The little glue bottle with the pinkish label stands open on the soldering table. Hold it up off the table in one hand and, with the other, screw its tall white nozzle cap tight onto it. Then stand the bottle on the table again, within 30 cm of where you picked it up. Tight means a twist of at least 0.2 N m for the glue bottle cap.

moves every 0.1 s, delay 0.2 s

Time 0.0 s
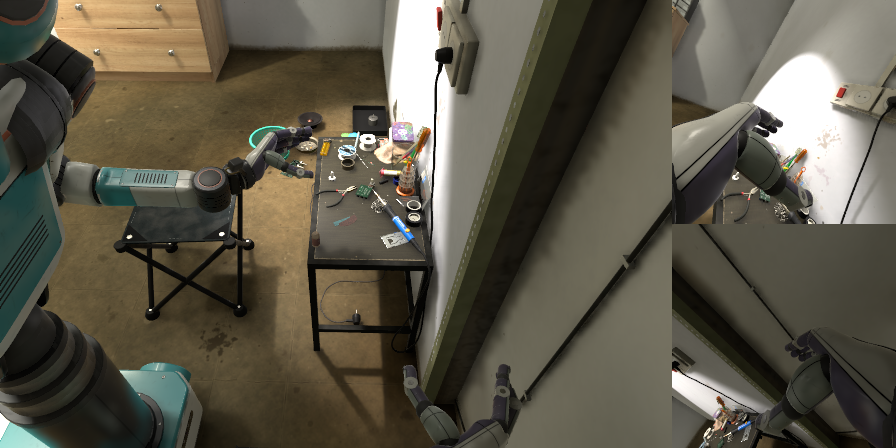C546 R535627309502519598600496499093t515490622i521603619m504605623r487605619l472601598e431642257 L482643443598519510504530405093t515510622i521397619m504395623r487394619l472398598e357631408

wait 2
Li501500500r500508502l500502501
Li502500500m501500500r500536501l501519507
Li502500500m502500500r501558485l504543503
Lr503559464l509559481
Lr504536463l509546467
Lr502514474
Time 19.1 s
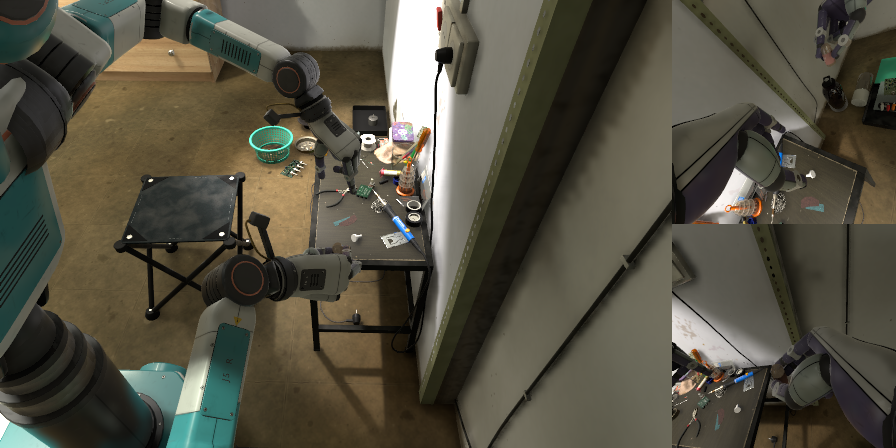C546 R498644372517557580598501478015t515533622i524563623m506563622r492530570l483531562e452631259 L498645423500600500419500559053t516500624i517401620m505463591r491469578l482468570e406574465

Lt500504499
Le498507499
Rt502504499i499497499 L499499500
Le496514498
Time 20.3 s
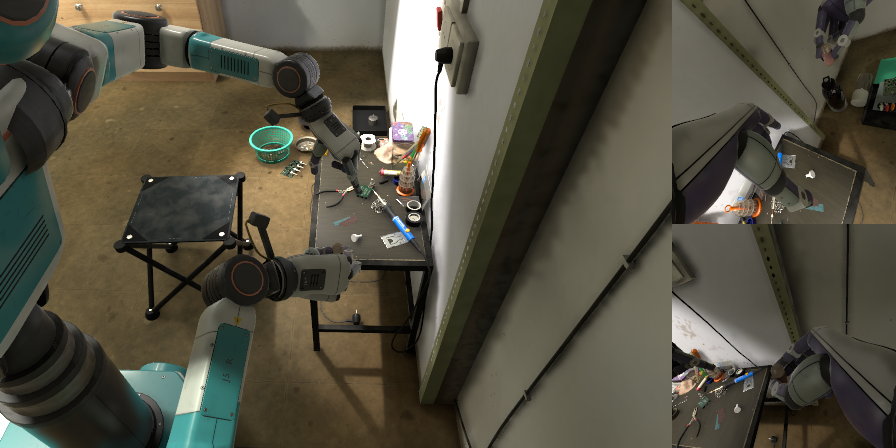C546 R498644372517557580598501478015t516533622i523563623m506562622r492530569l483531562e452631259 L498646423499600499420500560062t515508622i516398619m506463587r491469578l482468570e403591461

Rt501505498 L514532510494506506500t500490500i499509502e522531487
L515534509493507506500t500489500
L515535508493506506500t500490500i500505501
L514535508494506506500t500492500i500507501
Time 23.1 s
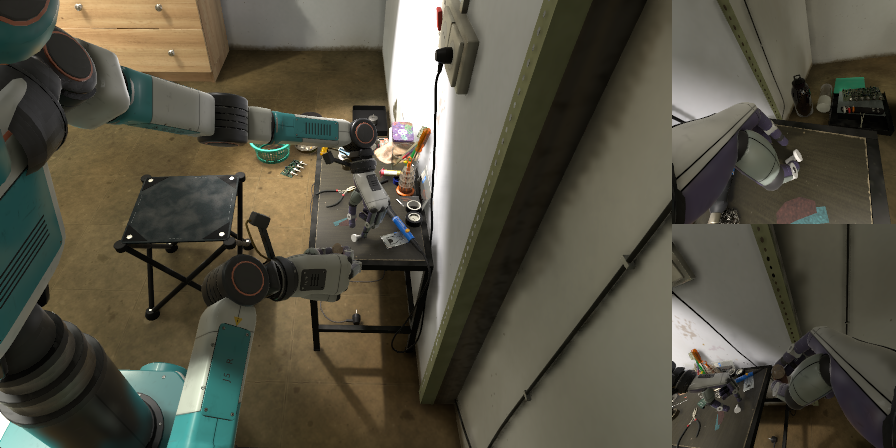C546 R498644372517557580598501478014t514533622i523563622m506563622r492529568l483531561e452631259 L511691431473594478437500578011t515474622i515431623m506464587r491469578l482468571e442618435

R498499500 L499510499
L499507500
L499503501
hold
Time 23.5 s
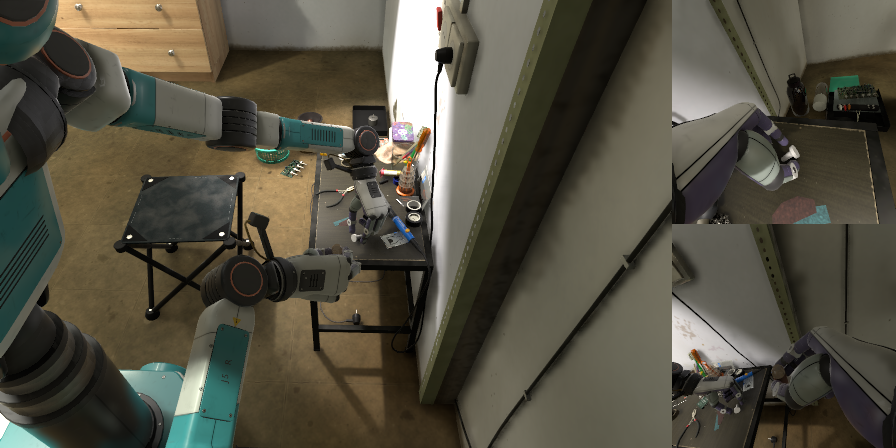C546 R497644372518557580598501478014t514533622i523563622m506563622r492529568l483531561e451631259 L511695430473594479440500580011t515474622i515431623m506464587r491469578l482468571e446618432

Rt501505499m500497499 L500500501
hold
hold
L500500499500501500500
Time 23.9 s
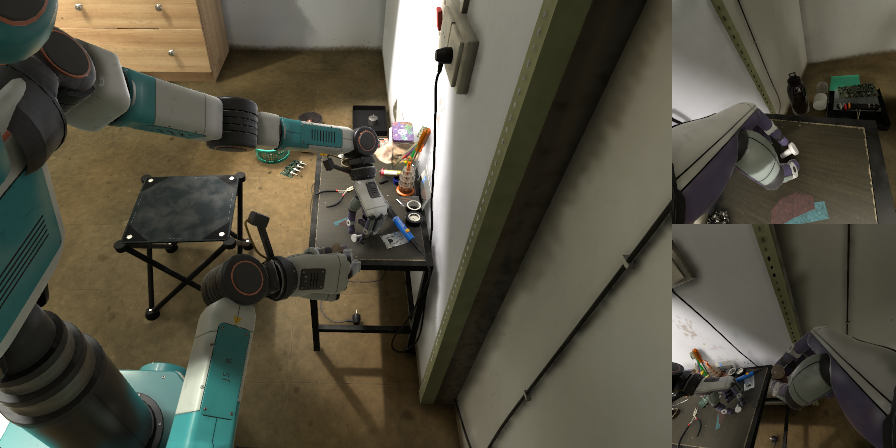C546 R497644372517557580598501478014t515533622i523563622m506563622r492529568l483531561e452631259 L511696431473594479440500580010t516473622i515431623m506464587r491469578l482468571e446618432

R500499499 L500500499t499501500
Lt499498500
Lt500495500i500503500
hold
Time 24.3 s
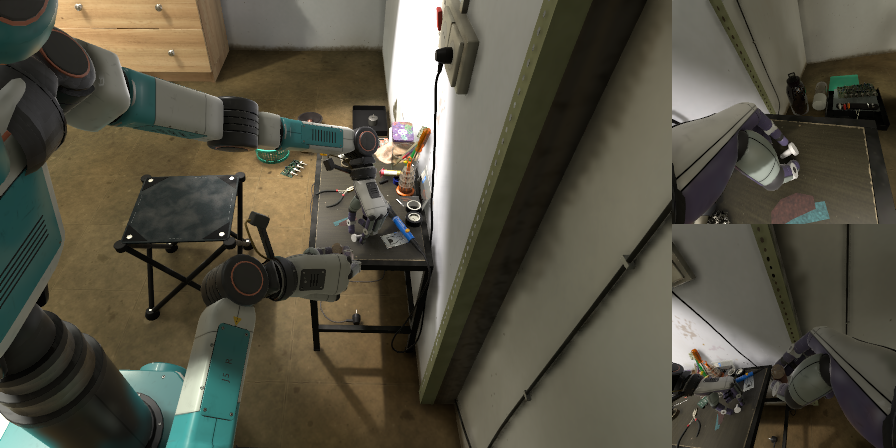C546 R497644372518557580598501478014t515533622i523563622m506563622r492529568l483531561e451631259 L511696431472594479440500580011t515474622i515431623m506464587r491469578l482468571e447618431

Lt499495500i500503500
L500500500t499496500i500504499
R500500500 Lt499496500i501505499
L500500499t499495500i500502500
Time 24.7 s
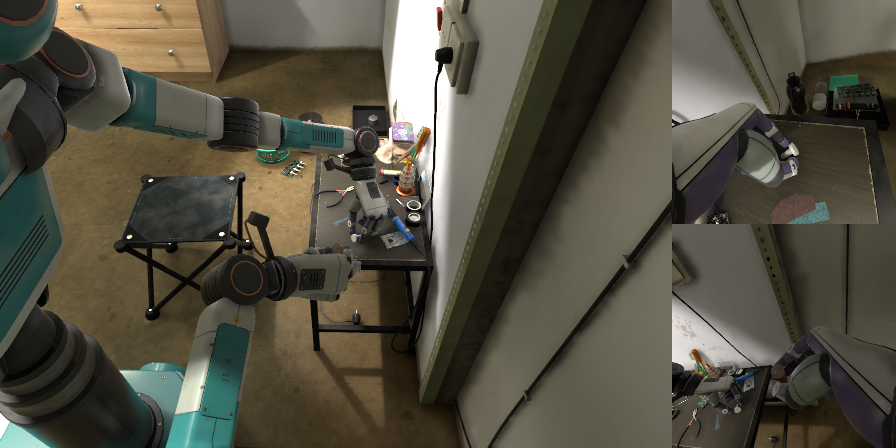C546 R497644372518557580598501478014t515533622i523563622m506563622r492529568l483531561e451631259 L511696431472594479440500580004t516468622i515436622m506464587r491469578l482468571e447618431

Li500498501
Lt499496500
Lt499495500i500502500
Lt499495499i500504499
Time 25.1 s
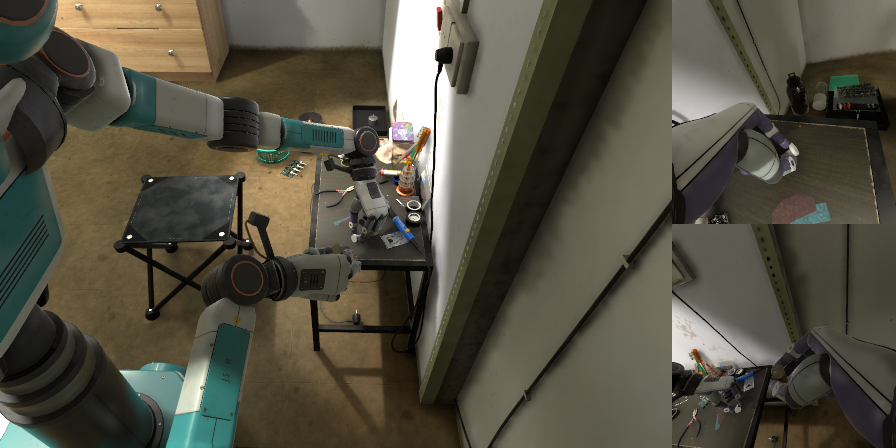C546 R498644372517557580598501478014t515533622i523563622m506563622r492529568l483531561e451631259 L511695431472594479440500580000t516465622i516436622m506464587r491469578l482468571e447618431

Lt499495499i500505499
Lt499495500
Li499497501
Lt500497498m500500499
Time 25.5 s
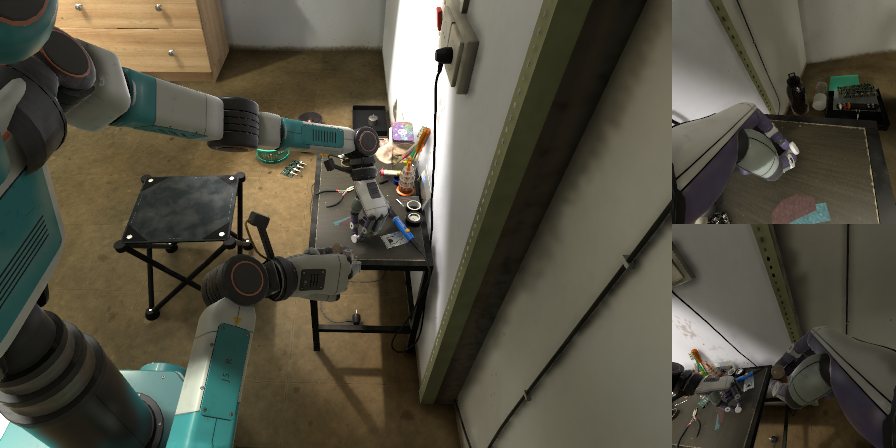C546 R498644372517557580598501478014t515533622i523563622m506563622r492529568l483531561e451631259 L511695431472594479440500580000t516461623i516440622m506464587r491469578l482468571e447618431

Lt500489496i501505499m500501496r500501497l501500498
Lt501485494i502512497m500502496r500501496l502501496
Lm500502496r500501496
Lt500491497i501506499m500502496r500501496l502500496
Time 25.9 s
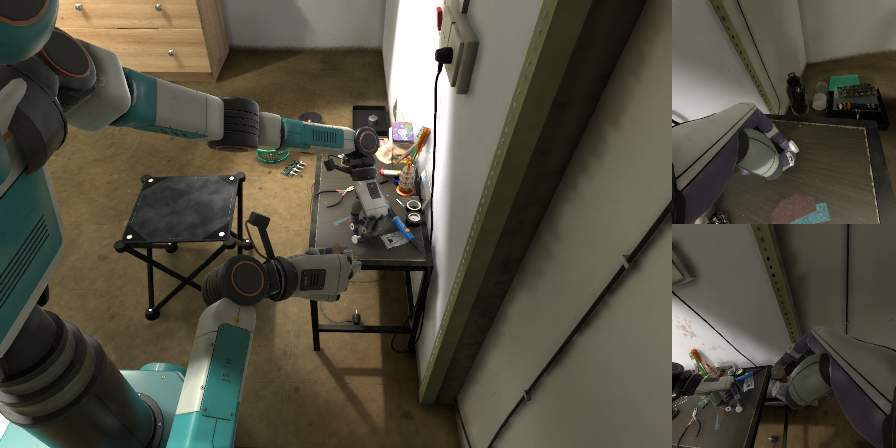C546 R498644372517557580598501478014t515533622i523563622m506563622r492529568l483531561e451631259 L511696431472594479440500580000t516458622i516439622m506463586r492469576l482469568e447618431

Lt499494498i500502500m500502496r500501496l502500496
R500499500 Lm500502496r500501496
Lm500502496r500501496l500500497
L500500500m501502496r500501496
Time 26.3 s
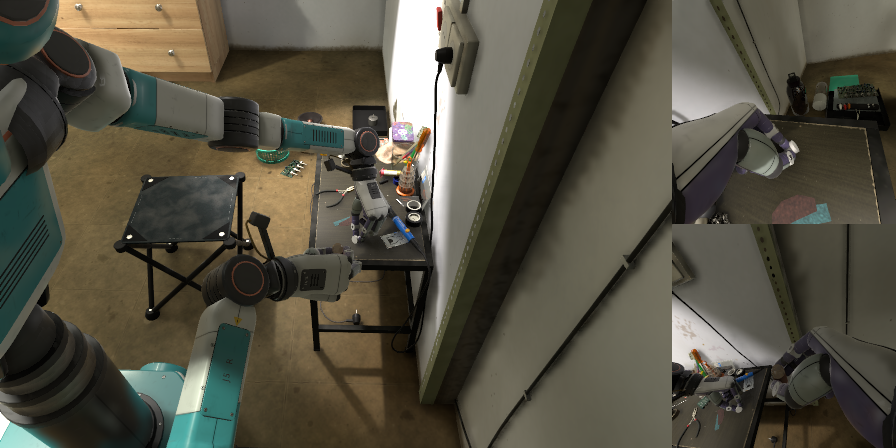C546 R498644372517557580598501478014t515533622i523563622m506563622r492529568l483531561e452631259 L511696431472594479440500580000t516458622i516439622m506464584r492470572l484469563e447618431

R498499500 L499500500i500504499m501502496r500500497
R497499500
Lm500501496r500499498
L501500499i500504499l501500501
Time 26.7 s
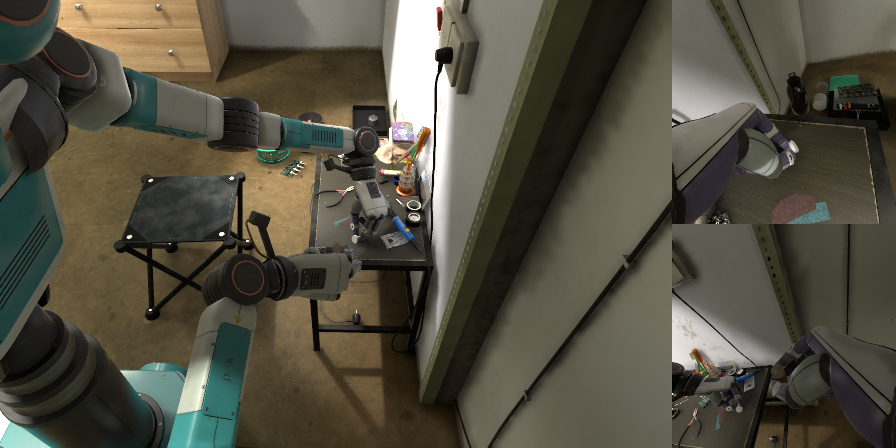C546 R497644372517557580598501478014t515533622i523563622m506563622r492529568l483531561e452631259 L511696431473594479440500580000t516458622i516439622m507465582r492471569l483469561e447618432

L502500499m500501496
R501500499t502505498i500498500 Li501504499
Lt500492497i501505499m500502497
R500500502 L500497500500500499500t500493497m500501496r500500497l500500499
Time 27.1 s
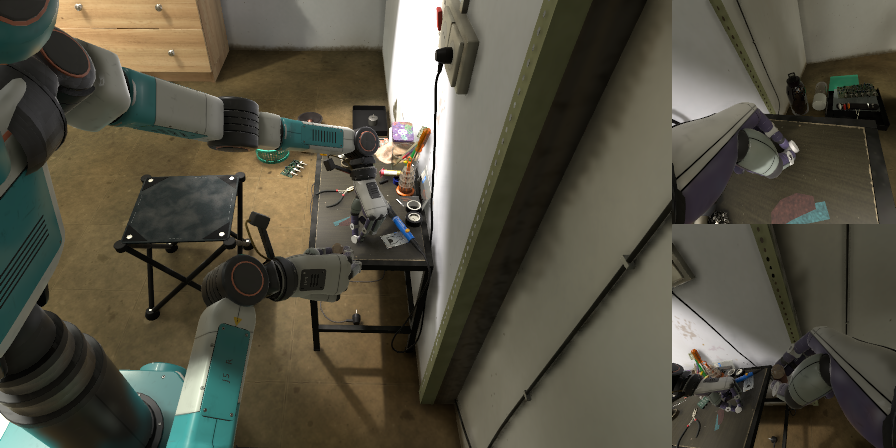C546 R498644372518557580598501478014t515533622i523563623m506562622r492529568l483531561e451631259 L511696431472594479440500580000t516458622i516439622m506465579r492470569l483469561e447618431

R500503506500498500500e505496503 L499490501501500497500t500494498l501500500
R502505511500495500500e508494504 L498480501501501495500i500504499m501501497r500500498
R505508516499492499500 L498468500502503490500m501501499r499500500l501500502
R505510521499490499500 L497460499502505486500i501505499l500500502
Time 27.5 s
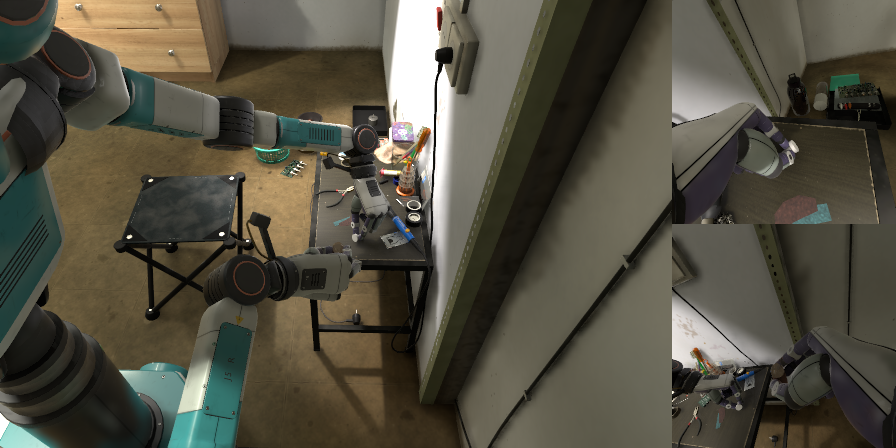C546 R498645374515557581598501481014t516533622i524563623m506562622r492529568l483531561e453630260 L511691431476595481441502581000t516457622i516438622m506466576r492470567l483469560e441618435

R505509523499490499500t499506498i500496499 L495457498502506483500t500493498i501506499m500501499r499500499
R506508523499490499500r500500498l501500500 L494458497503507479500t500492497i501507499m500501498r500500497l501500500e460486526
R506507524499490499500t500507498m500497499r500500497l501500499 L493458496504508476500t500491496i501509498m500501497r500500496l501500498
R505505524499490499500e516489516 L493458496504509474500t500489496i501509498m500501496
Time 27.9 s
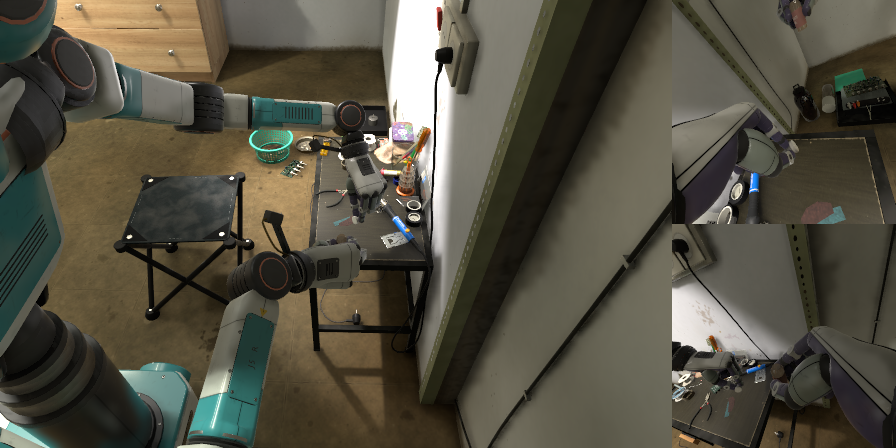C546 R500650384503558581600499497014t515533622i524563623m506562622r492529568l483531561e458628266 L510674430500599487450511586000t516457622i516439622m507466576r492470568l483469561e423614447

R505504524500491500500e516488516 L492461497504510473500t501488495i502510498m500501496r500500496l501500498
R505503524500492500500e515489518 L492464497504511471500m500501496
R505502524499492499500e513489520 L492467497505511470500i501509498
R504501525499492499500e512488521 L492470498505510470500
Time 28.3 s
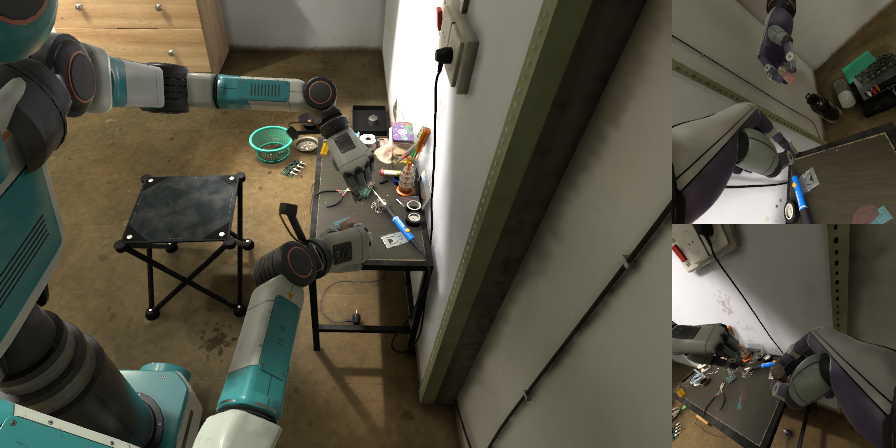C546 R502652395492558581599498511014t515534622i524563623m506562622r492529567l483530560e464623273 L508656429539592491471521593000t516457622i517440622m507467572r492471565l483469557e406610453

R504500525499493499500e512487523 L493474498505510471500
R504500525499494499500e510487523 L493478499505510471500
R504498525500495500500e509487524 L494481499505510470500
R503497525500496500500 L494485498505510470500
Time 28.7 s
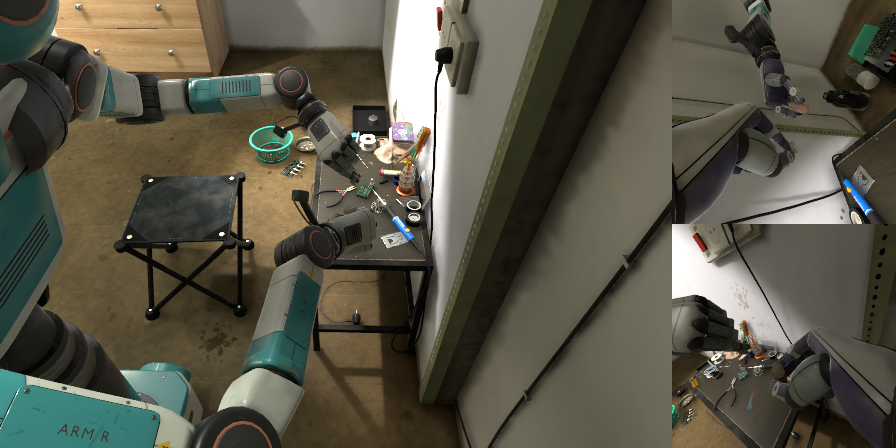C546 R504653406484560579598497522014t515534622i524563623m506562622r492529567l483530560e470618284 L506643427573567489495520598000t516457622i516440622m507467572r492471565l483469557e394617447

R503497525500496499500 L494489498505510471500
R502496524500497499500 L495493499505510471500
R502495523499498500500 L497499500505510472500
R501496520 L499503500504508476500
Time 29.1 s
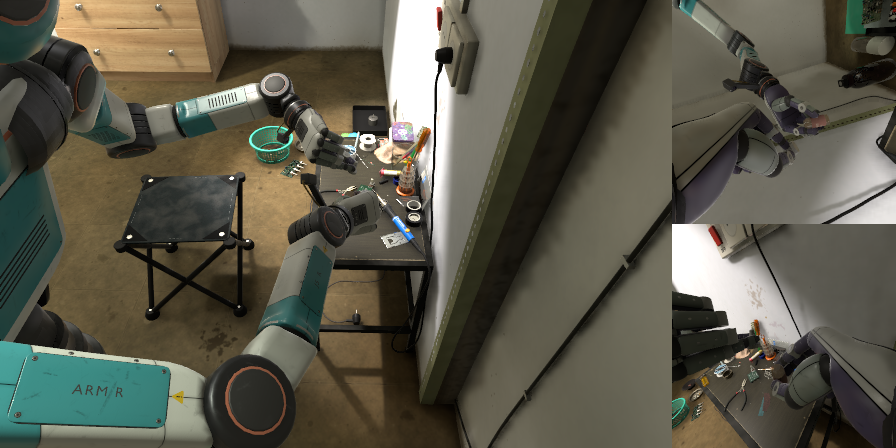C546 R505652416480560578596497527014t515534622i524563623m506562622r492529567l483530560e471614292 L504637427592535482515511598000t516457622i516440622m507467572r492471565l483469557e390626438

R501497514 L500505500503506484500t501489495i501507498m500501498
R500498507 L500505500502503491500t501493497i500503499
R500498503 L500502500501501496500t500495498i500503500m500500501r499500499l501500502
Lm500500503r499500501l501500503
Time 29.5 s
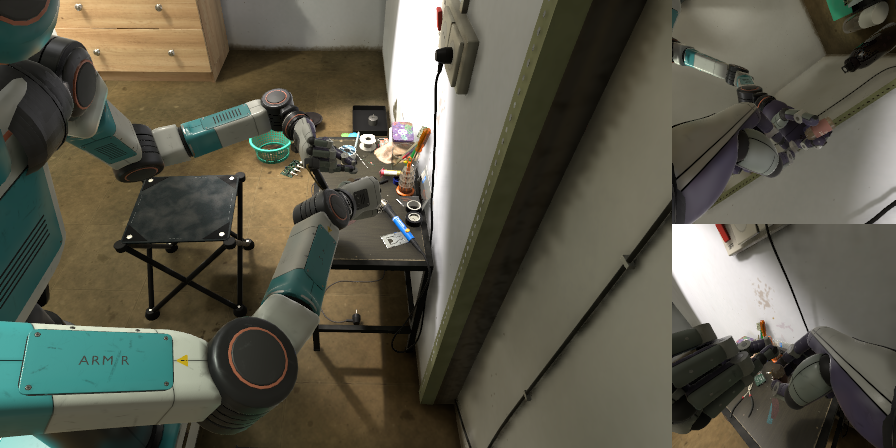C546 R505651424479560577596497528014t515534622i524563623m506562622r492529567l483530560e471610301 L504638426596506472528498596000t516456622i516438622m506467571r492471565l483469557e394634429

Lm500500503r499500502l501500504
Li501505499m500500503
R499500500
hold
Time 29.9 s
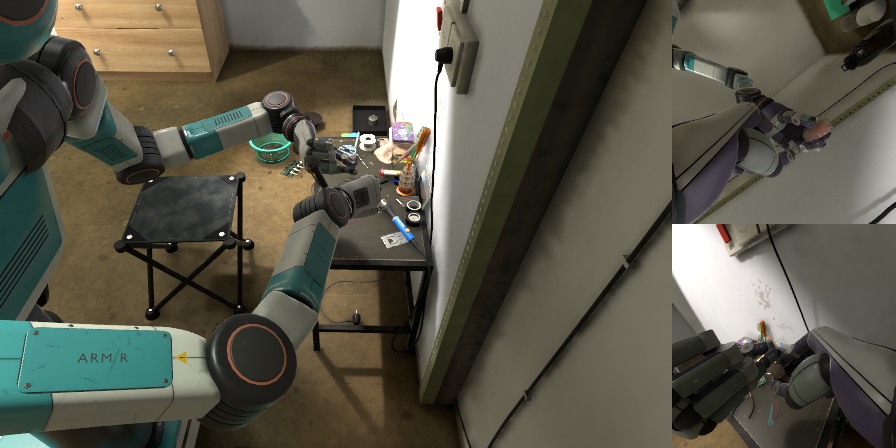C546 R506650424479560577596497528014t515534622i524563623m506562622r492529567l483530560e471610302 L504638426596505472528498596000t516457622i516438622m506467573r492471567l483470560e394634429

L499500501t501495498m500500503r500499500l501499502
R499499500
hold
hold
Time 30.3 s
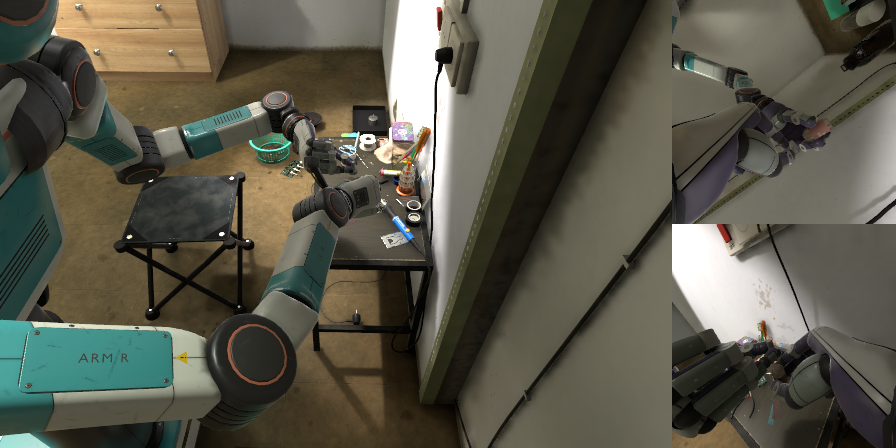C546 R505651424479560577596497528014t515534622i524563623m506562622r492529567l483530560e471611302 L504638426596505472528498596000t517457622i516438622m506467574r492470569l483469561e394634429

L498502500
L497505500
L498505501
Rt502507498i499496499r499500498l501501500 L499504500
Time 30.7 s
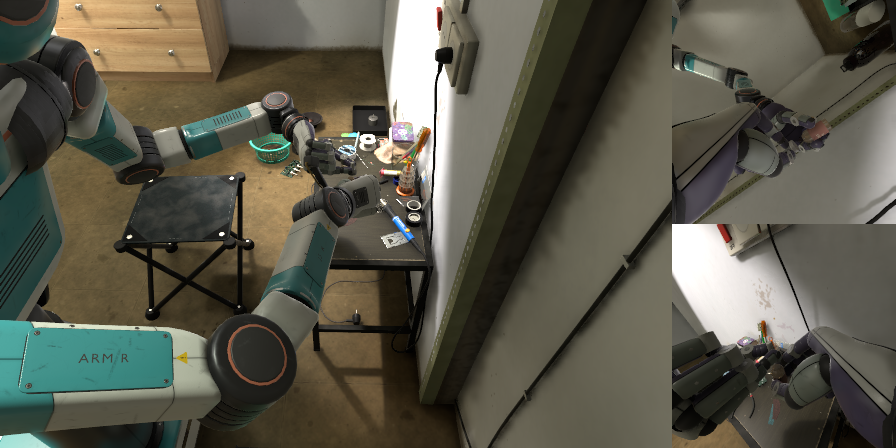C546 R505651424479560577596497528014t515534622i524563623m506562622r492529566l483530560e471611302 L504639427596505472528498596000t517457622i516438622m506467575r492470569l483469561e394634429

L500503500e503504495
L500503500e504505493
L500503500e504504495
L500502500e503503496
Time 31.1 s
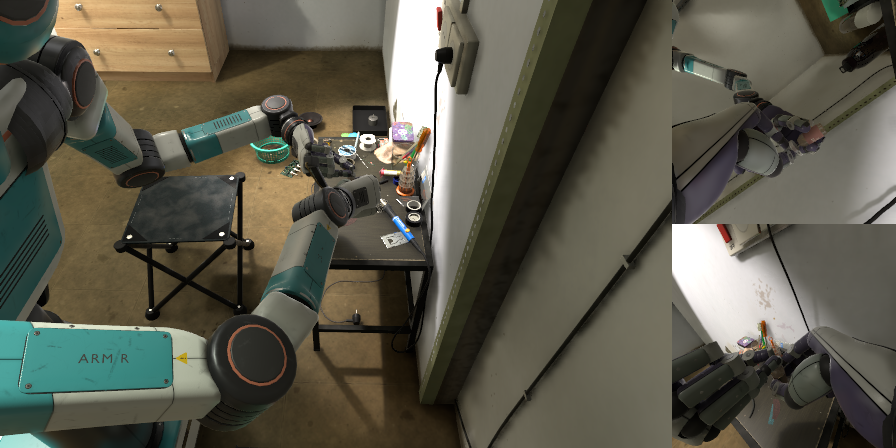C546 R505651424479560577596497528014t516533622i524562623m506562622r492529566l483531559e471611302 L503641427596505472528498596000t517457622i516438622m506467575r492470569l483469561e395636427

R499499500 L499502500e502502497
Le502502498
hold
L500500500
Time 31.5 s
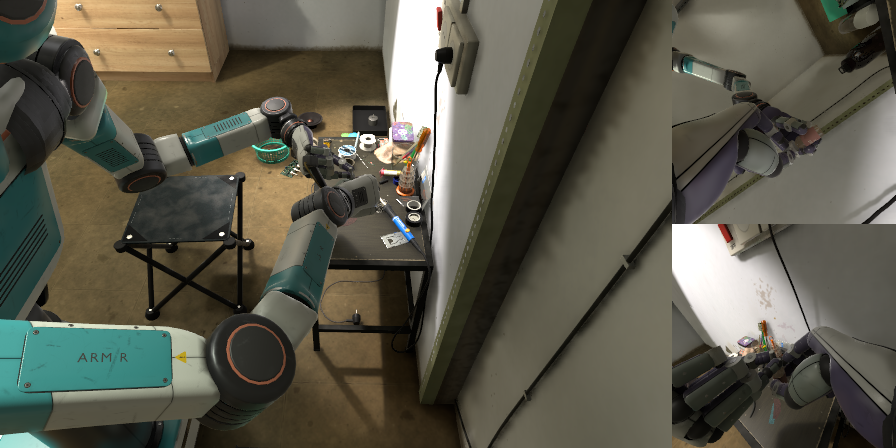C546 R505651424479560577596497528014t516534622i524563623m506562622r492529566l483531559e471611302 L503642427596505472528498596000t516457622i516438622m506467575r492470569l483469561e395637426

hold
hold
Lt500496498i500503499
Lt500499500i500501500m500500501r500500499l500500501
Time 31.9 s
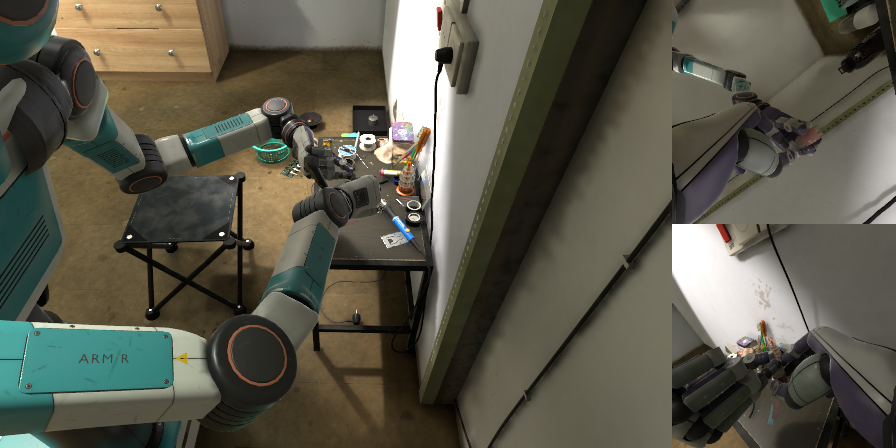C546 R506651424479560577596497528014t516533622i524563623m506562622r492529566l483531559e471611302 L503642427596505472528498596000t516457622i516438622m506467575r492470569l483469561e396637425

R498499501500499500500 Lt500501500i500499500m500500499r500500499l500500499
Re501497500 Lm500500501r499500500l501500500
Lt500501500i500499500m500500501r500500501l501500500
Li500499500m500500501r500500501
Lt501503500i500497500r500500499
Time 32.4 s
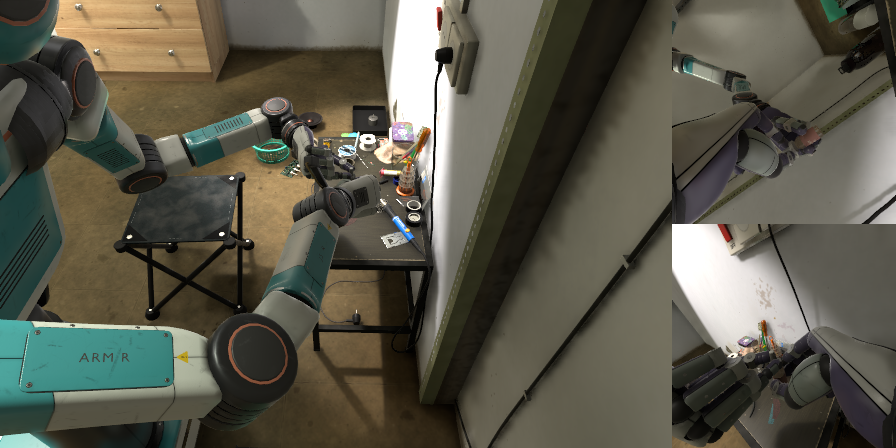C546 R505651424478560577596497529014t516534622i524563623m506562622r492529566l483531559e472610302 L503642427596505472528498596000t515458622i516437622m506467574r492470569l483469561e395637425

Rt500506498r500500498 L500499500t501510500i500494500m500499503r500500502l500500502
Lt500515499i499494500m500498507r500499503l499499504
Lt499512500m500498507l499499505
Lt499505500i499499500m500498505r499499503l500499504
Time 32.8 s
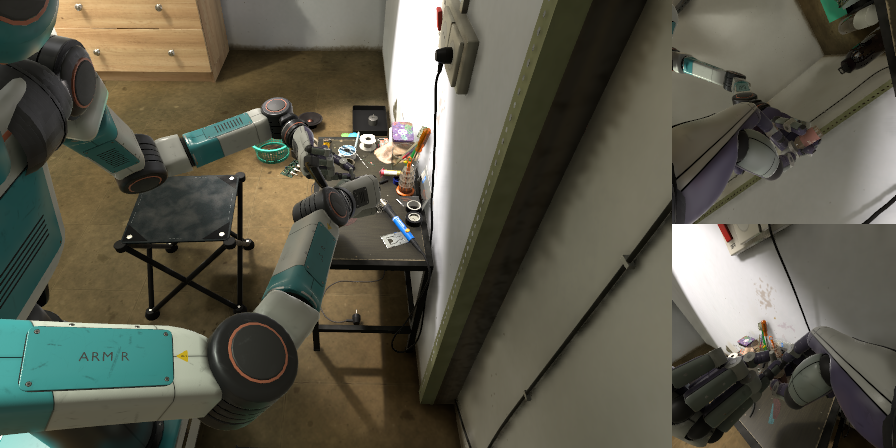C546 R505651424478560577596497529014t516533622i524563623m506562622r492529566l483531559e472610302 L503642427596505472528498596000t516465622i516433623m506466576r492470571l483469562e396637425

Lm500499503r499499503
L499498500i500502500m500499503l500499502
R500500499 L496495501498498503500i500502500r500500502l500499502
R500500500 L492490502496494508500i500502500m500499502l500499502
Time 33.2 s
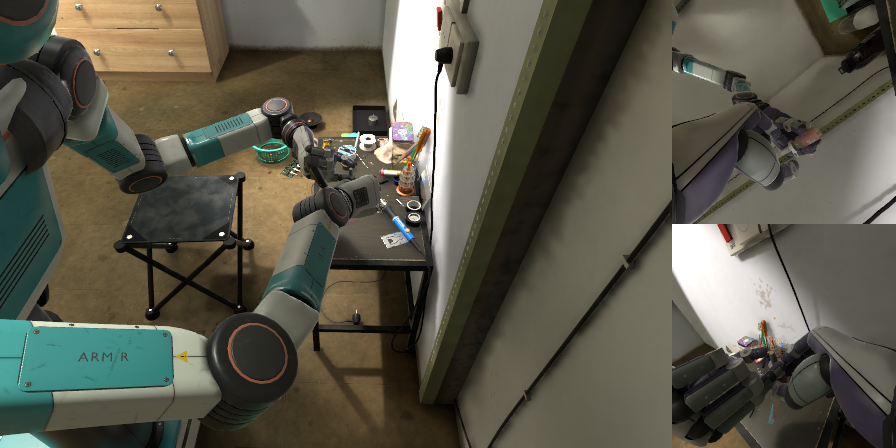C546 R505650424479560577596497529014t515533622i524562623m506562622r492529566l483531559e472610302 L503642427596505472528498596010t515473622i515430623m506464582r491469575l482468566e396637425

L490485501493488516500m500500502r500500501
L491481501490483522500r500500501
L494480501489481525500m500500502
L498482500489481526500m500500501
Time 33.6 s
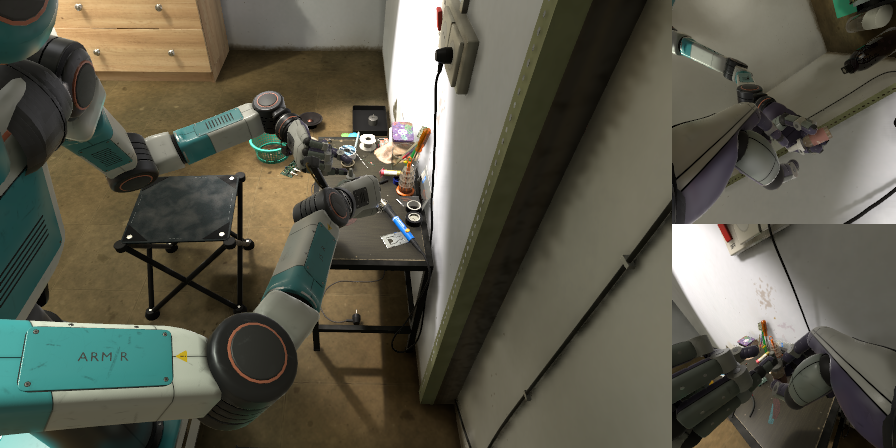C546 R505651424478560577596497529014t515533622i524562623m506562622r492529566l483531559e472610302 L500638428596521484514510598009t515472622i515432623m506464586r491468577l482467568e386635426

L501484499488481526500l501500502
L502485499488480526500
L503486499488480525500l500500501
L504487499488481525500l500500501
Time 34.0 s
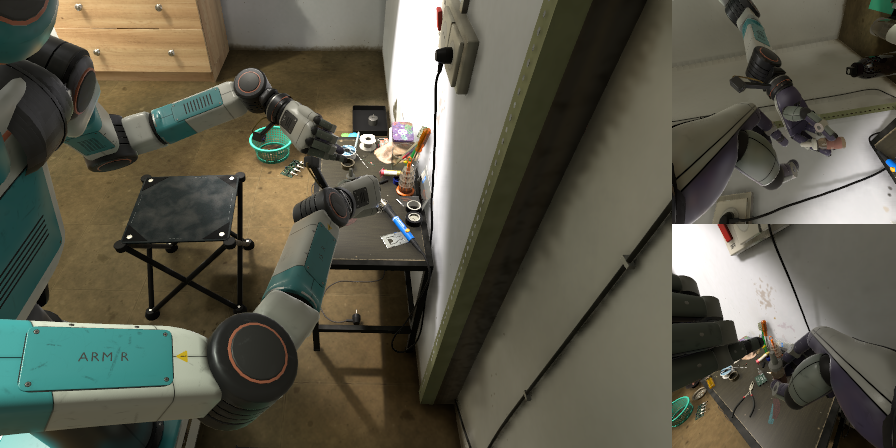C546 R505651424478560577596497529014t515533622i524562623m506562622r492529566l483531559e472610302 L499631429583556504478525594009t515472622i515433623m506464587r491468578l482467569e380624437

L505488499488481526500
L506488500488480526500
L507488501488480526500
L508489501488480526500
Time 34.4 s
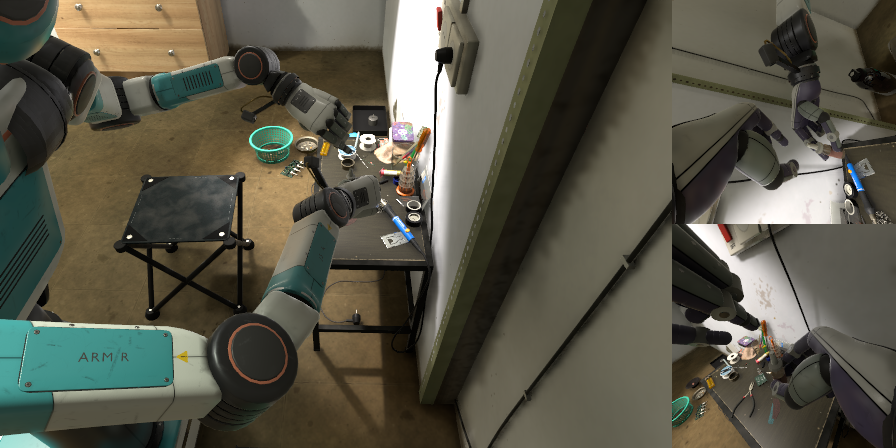C546 R505651424478560577596497529014t515533622i524562623m506562622r492529566l483531559e472610302 L500628429557582512446525580009t515472622i515433623m506464587r491468578l482467570e384613448

L508491501489481525500
L507492501490483522500
L505493501492487516500
L503496500495492510500
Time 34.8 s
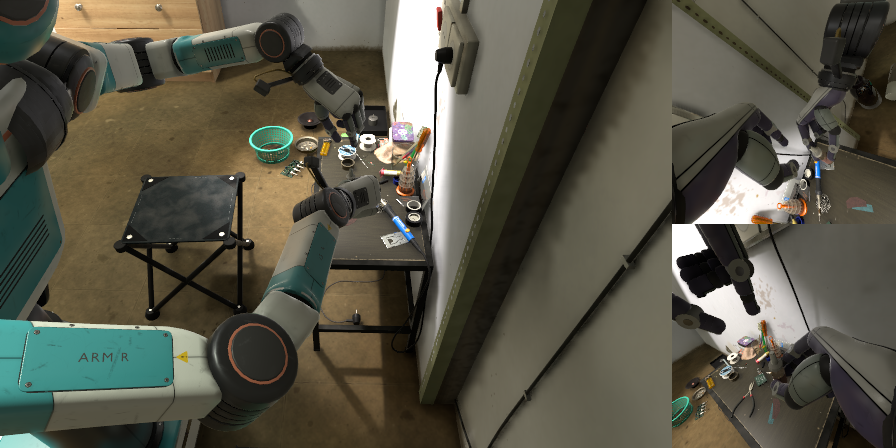C546 R505651424478560577596497529014t515533622i524562623m506562622r492529566l483531559e472610302 L502624429513599506416508554009t515472622i515433623m506464587r491468578l482467570e401593460

L501498500498496505500
hold
hold
R500499500
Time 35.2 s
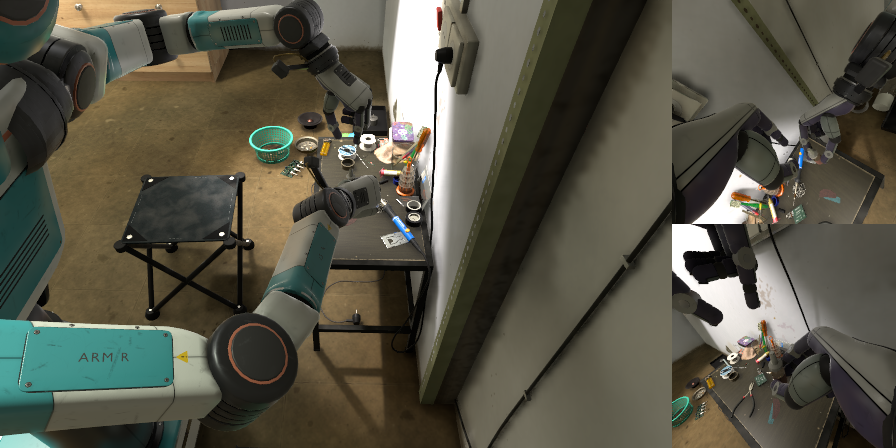C546 R505651424478560577596497529014t515533622i524562623m506562622r492529566l483531559e472610302 L503622429499600500410499544009t515472622i515433623m506464587r491468578l482467570e405588462

hold
hold
L500499499
hold
L499499499
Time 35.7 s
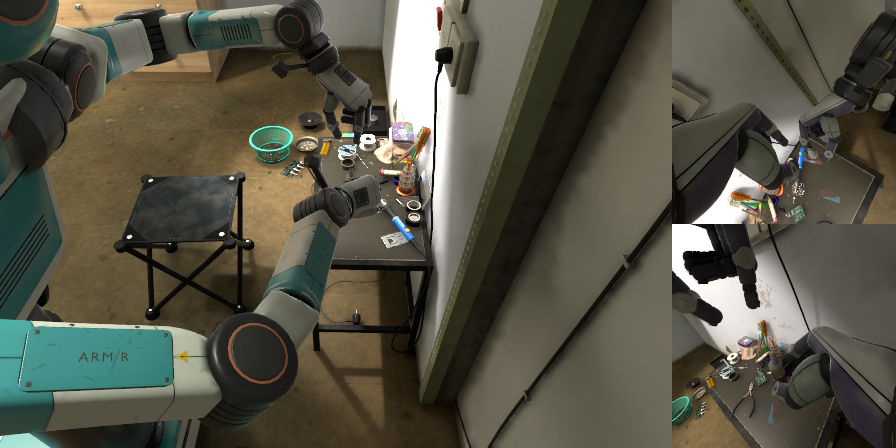C546 R505651424478560577596497529014t515533622i524562623m506562622r492529566l483531559e472610302 L503622429500600500410499544009t515472622i515433623m506464587r491468578l482467570e405588462

hold
hold
R501500499 L501500499
Lt500501501i500498501m500500501
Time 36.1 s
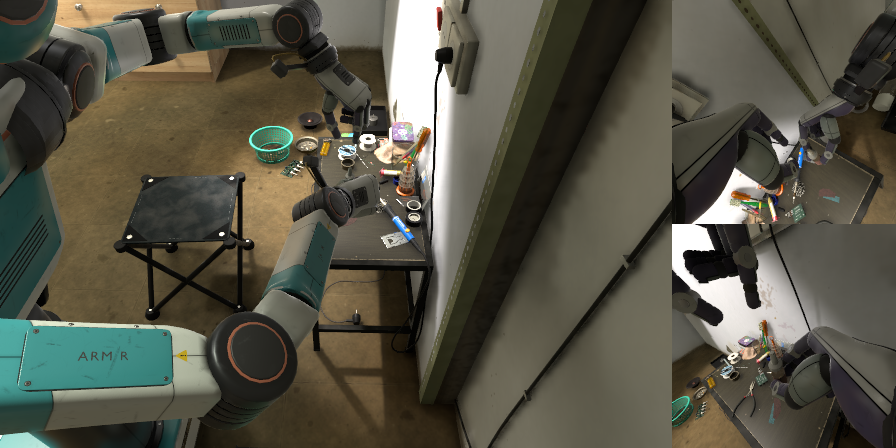C546 R505651424478560577596497529014t515533622i524562623m506562622r492529566l483531559e472610302 L502622429500600500410500544009t515472622i515433623m506464587r491468578l482467570e404588462

Lt500508502i500489501m499494511
L500499500t499522503i504478500m498475528
Lt500529500i507471497m499456532
L499499500t500528498i507476496m501446522
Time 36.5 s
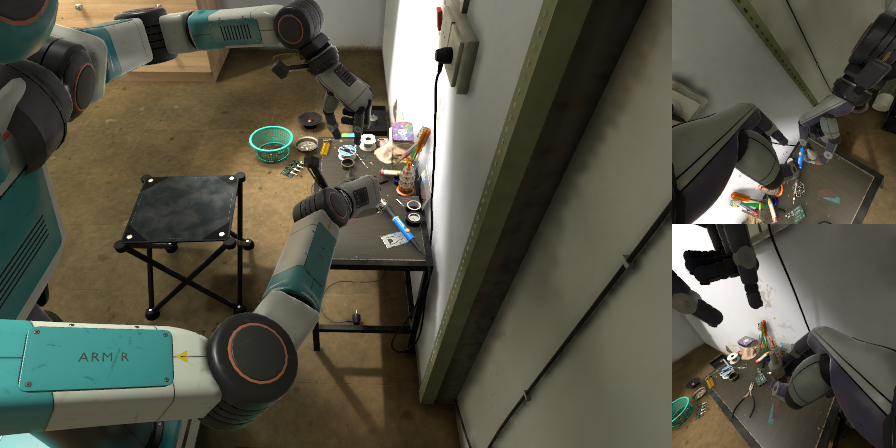C546 R505651424478560577596497529014t515533622i524562623m506562622r492529566l483531559e472610302 L503622429500600500410500544020t515477623i515425623m506460595r491468578l482467570e405587462

Li505486496m502458508
Lm501474501
R500499500
hold
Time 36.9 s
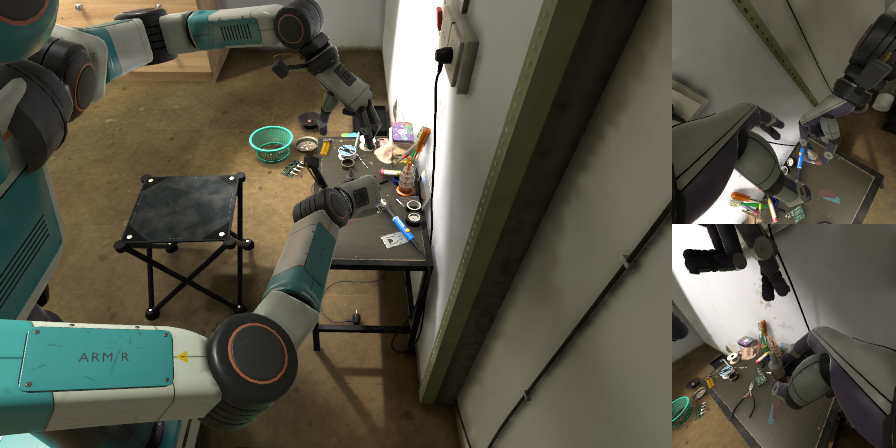C546 R505651424478560577596497529014t515533622i524562623m506562622r492529566l483531559e472610302 L503622429500600500410500544093t515508623i523397619m506402623r491468578l482467570e405588462

R499499496500501500500 L500499498500497500500t500497500i500503501m500505500
R498498490500503500500 L502499494500493500500t500493500i500506502m500510500
R496497481499505500500e499509481 L504498488500486499500t500490500i500509503m500511500
R494494472498508500500e498511472 L506497481500477499500t500490500i500510503m500511500
